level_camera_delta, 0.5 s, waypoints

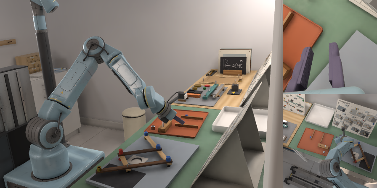R 136 450 1070, 71 67 23, 31 -1 -95, 27. Base. Camera 559, -2 28 96, 100 7 0

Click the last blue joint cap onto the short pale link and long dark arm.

R548519670491436515500 B500500500
